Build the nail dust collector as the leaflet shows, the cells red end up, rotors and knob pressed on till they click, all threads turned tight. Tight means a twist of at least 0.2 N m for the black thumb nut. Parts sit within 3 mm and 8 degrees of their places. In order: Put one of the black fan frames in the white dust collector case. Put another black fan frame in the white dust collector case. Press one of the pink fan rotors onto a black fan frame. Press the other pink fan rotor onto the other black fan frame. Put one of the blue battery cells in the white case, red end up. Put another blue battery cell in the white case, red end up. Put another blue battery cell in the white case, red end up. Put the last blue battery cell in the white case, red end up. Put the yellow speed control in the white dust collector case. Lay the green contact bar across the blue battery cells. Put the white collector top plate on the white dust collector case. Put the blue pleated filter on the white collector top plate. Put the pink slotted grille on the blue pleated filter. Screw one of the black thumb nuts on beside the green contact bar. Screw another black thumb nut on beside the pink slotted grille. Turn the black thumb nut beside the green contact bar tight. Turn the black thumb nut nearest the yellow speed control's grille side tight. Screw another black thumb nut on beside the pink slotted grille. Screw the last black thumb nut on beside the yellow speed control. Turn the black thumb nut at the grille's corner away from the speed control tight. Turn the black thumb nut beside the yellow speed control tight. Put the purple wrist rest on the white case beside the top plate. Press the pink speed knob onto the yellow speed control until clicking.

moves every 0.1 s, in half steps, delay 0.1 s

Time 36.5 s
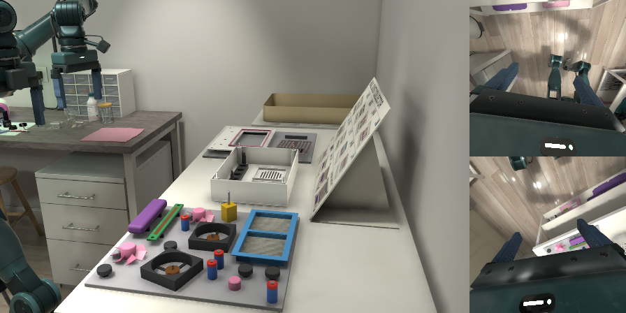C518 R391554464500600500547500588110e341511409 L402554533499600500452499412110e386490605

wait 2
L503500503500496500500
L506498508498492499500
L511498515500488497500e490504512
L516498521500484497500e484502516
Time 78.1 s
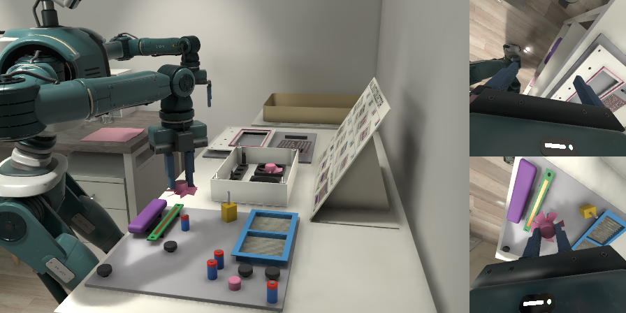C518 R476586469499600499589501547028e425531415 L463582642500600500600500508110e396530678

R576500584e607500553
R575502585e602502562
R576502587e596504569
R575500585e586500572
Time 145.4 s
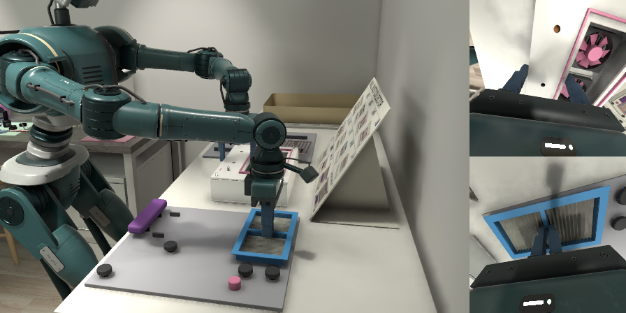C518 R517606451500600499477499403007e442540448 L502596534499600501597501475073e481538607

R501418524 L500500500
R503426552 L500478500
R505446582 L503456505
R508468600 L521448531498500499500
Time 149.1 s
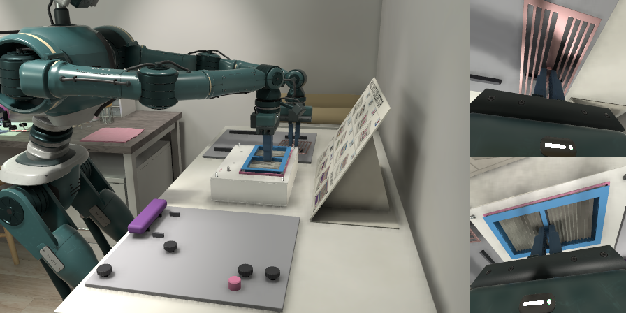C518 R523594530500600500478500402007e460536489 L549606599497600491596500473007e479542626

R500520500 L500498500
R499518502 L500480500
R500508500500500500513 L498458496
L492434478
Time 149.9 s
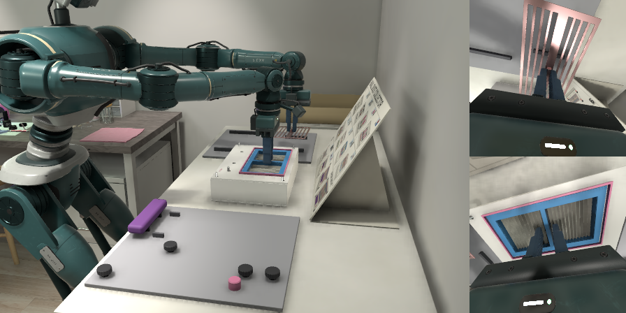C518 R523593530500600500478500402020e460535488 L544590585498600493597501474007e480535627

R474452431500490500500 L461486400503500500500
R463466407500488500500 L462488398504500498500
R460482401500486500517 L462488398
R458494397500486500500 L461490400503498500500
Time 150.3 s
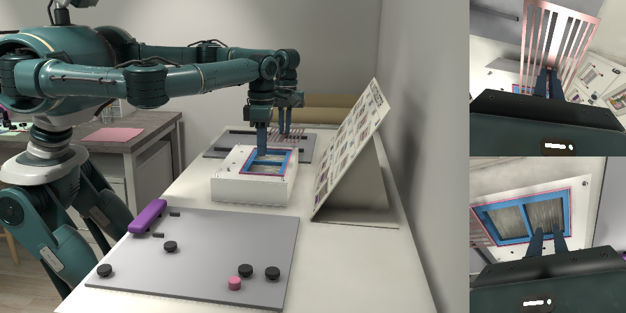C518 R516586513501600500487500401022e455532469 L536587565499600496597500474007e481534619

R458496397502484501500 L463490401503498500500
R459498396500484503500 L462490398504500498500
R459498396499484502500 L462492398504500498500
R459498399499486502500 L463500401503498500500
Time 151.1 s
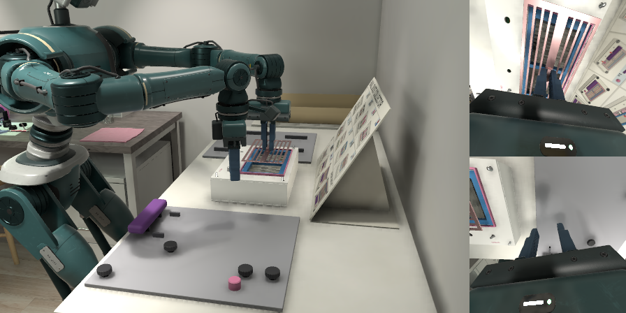C518 R498585470500600500509500400037e431532436 L522589529500600501597500476007e480534592

R459498399499486502500
R458498397500486500500
R459496399500486500500e436492465
R458496397499484502500e439490470
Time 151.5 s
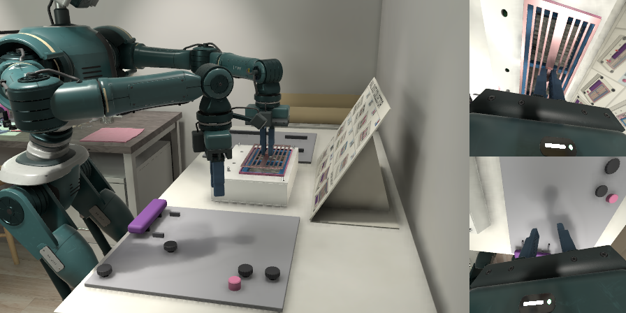C518 R490584449500600500519500402037e417532428 L522590529500600500597500476007e480534592

R459496399499484502500e442492475
R458498397500486500500
R459498399500486500500
R458498397500486500500
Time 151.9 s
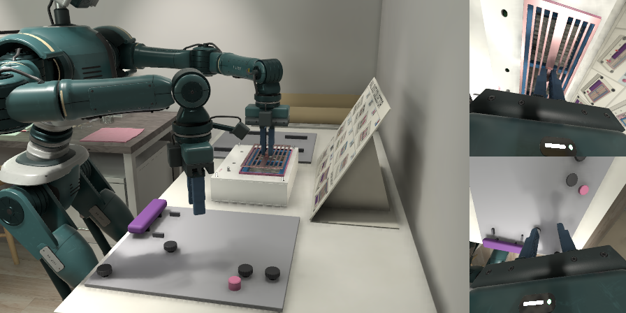C518 R481584427500600500530500405037e406531424 L522590529500600500597500476007e480534592

R459498399500484500500
R459498399500484500500
R461498403500486500500
R469498425499490502500
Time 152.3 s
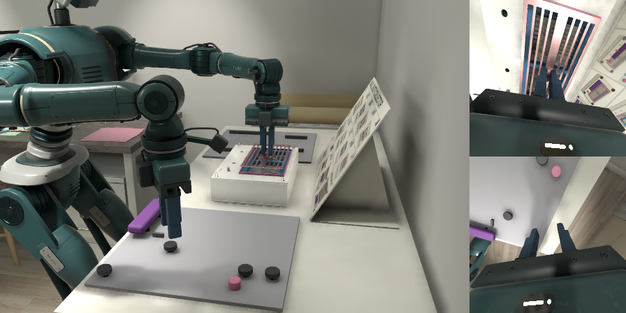C518 R472583406500600501540501408037e399531422 L522590529500600500597500476007e480534592

R478498448497492500500
R489500473
hold
R500500500
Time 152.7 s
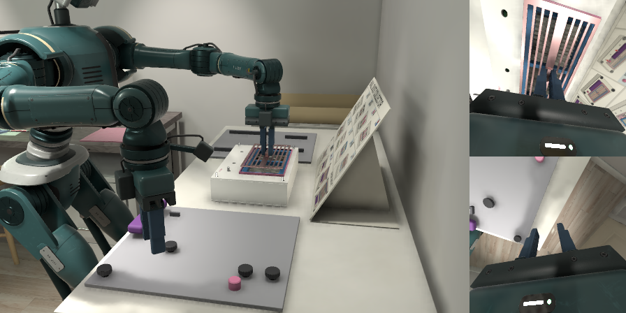C518 R469583399500600499544500410037e398531422 L522590529500600501597500476007e480534592

hold
L500500500
L500508500
L502514501501500498500
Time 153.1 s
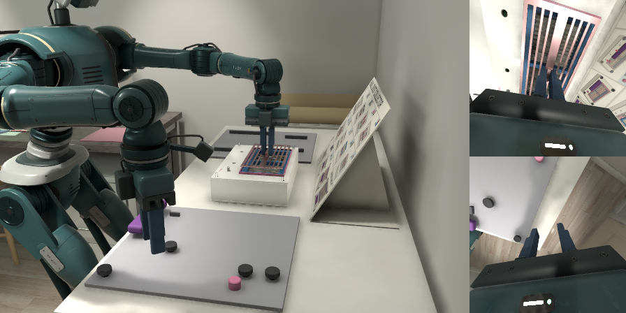C518 R469583399499600499543500410037e398531422 L522590529500600500597500476007e480534592

L502516501
L500510500
L500508500
L500506500
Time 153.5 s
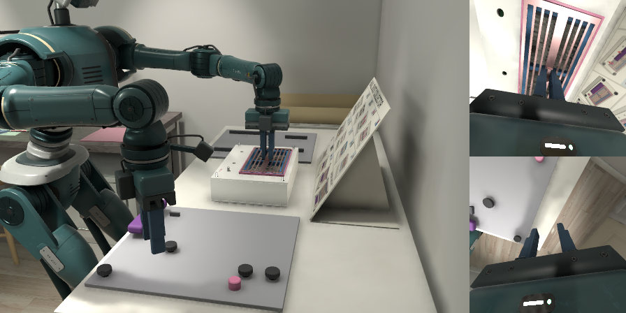C518 R469583399499600499543500410037e398531422 L522593529501600501597499476007e480536592

hold
hold
L500500500
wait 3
L500500500502500501513
hold
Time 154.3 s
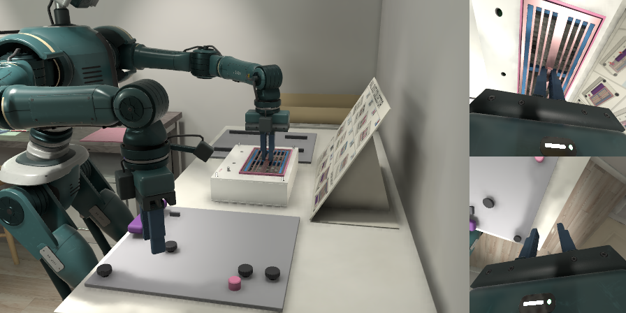C518 R469583399499600499543500410037e398531422 L522593529501600501597499476007e479536591

L500500500500500500500
hold
L500496500
L500480500
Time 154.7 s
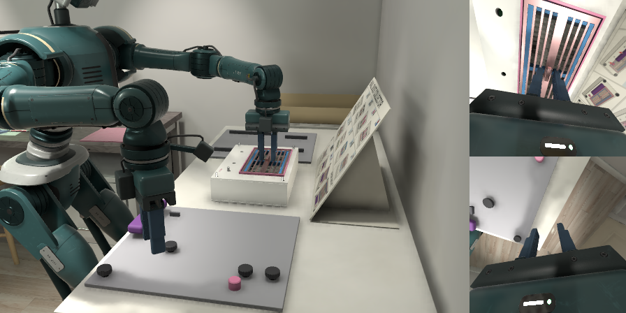C518 R469583399499600499543500410037e398531422 L522593529501600501597500476020e479536591

L500458503500498500500
L507448519500486500500
L512450536500474500500
R500500500 L516468550500466500500
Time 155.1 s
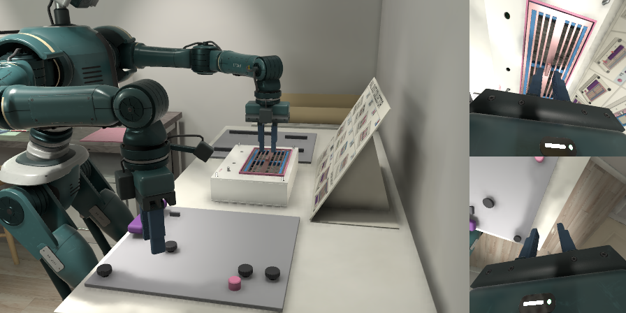C518 R469583399499600499543500410037e398531422 L523585532501600501598499482020e480531595

L516486552500464500517
L516496555500462500500
L516498552500462500500
L516500555499462502500
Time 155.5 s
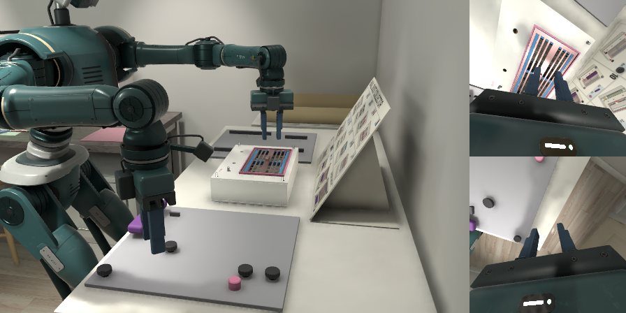C518 R469583399499600499543500410037e398531422 L526582543501600501600499509036e482530605

L516500552499464502500
L518500554500462500500
L516500552500462500500
L516500555500462500500
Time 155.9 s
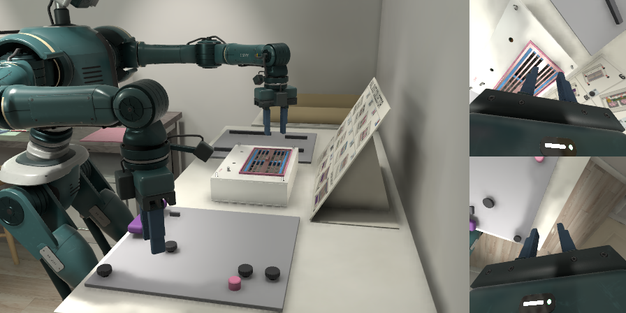C518 R469583399499600499543500410037e398531422 L530582554501600501593499536037e482531613

L516500555500464500500
L516500555502464501500
L516500552502462501500
L516500552500462500500
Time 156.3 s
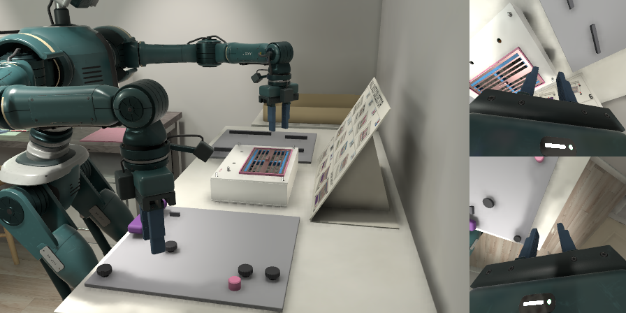C518 R469583399499600499543500410037e398531422 L534582565500600501581499559037e481531620

L516500555500462500500
L516500555500464500500
L515500554500462500500
L516500552500462500500
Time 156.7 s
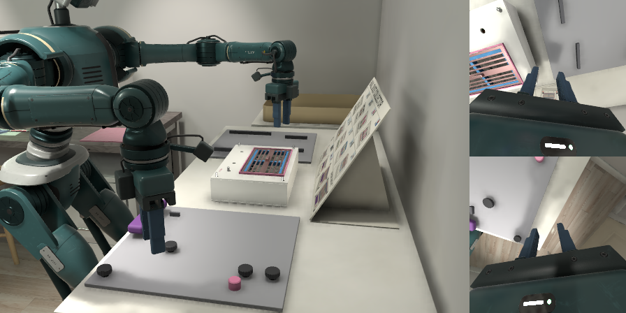C518 R469583399499600499543500410037e398531422 L537582576500600501561499579037e480531627

L516500552500464500500
L518500554502464501500
L516500552502464501500
L512498539500472500500
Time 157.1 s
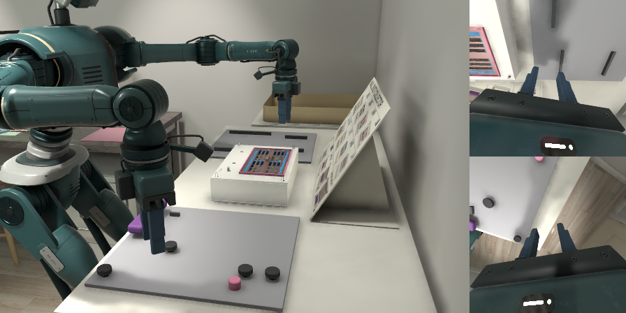C518 R469583399499600499543500410037e398531422 L541582587499600501538499593037e479531631

L508498528500480500500
L504500514500490500500
hold
L500500500
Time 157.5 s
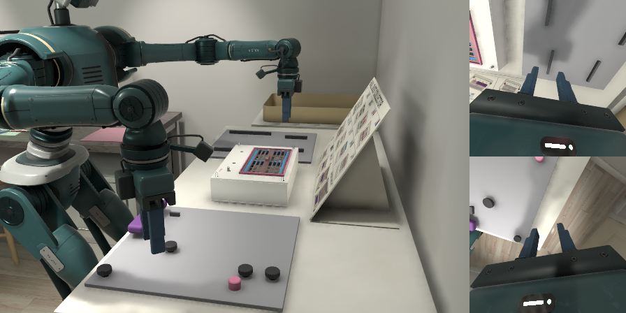C518 R469583399499600499543500410037e398531422 L542582592499600501526499597037e479531633

hold
B500500501
B500500510
B500500526
B499500545
